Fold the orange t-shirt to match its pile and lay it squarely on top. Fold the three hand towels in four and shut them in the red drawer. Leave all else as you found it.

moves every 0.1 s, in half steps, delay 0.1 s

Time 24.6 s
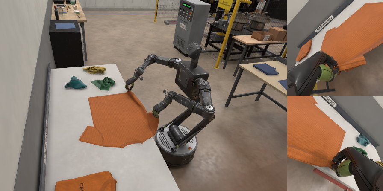C535 R485781670500600500406500465000t517545622i522561626m504559625r488553621l473555609e540725749 L545765559500600500594500534000t518454621i523440626m504445624r487447622l472445609e632719524

R485490496e495498493 L449468483e460486509
R484492494e493498488 L448474481e459488507
R484494494e493500488 L445478480e460492509
R484494494e493498488 L444482481e457496510
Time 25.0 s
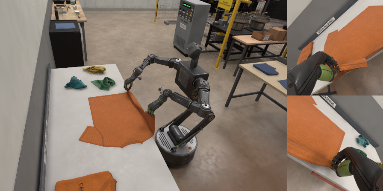C535 R481780669500600500406500465000t517545622i522561626m504559625r488553621l473555609e538725747 L534758555500600500594500534000t518454621i523440626m504445624r487447622l472445609e624717526

R485494496 L445486480e457494512
R487496495 L453490483
R490498498 L467494489
L482496495499500503500
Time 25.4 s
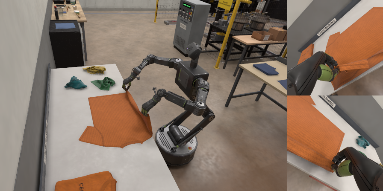C535 R478779668500600500406500465000t517545622i522561626m504559625r488553621l473555609e537725745 L522756551501600500594499534000t518454621i523440626m504445624r487447622l472445609e616716528

R500496500
L503498501
R502498499
hold
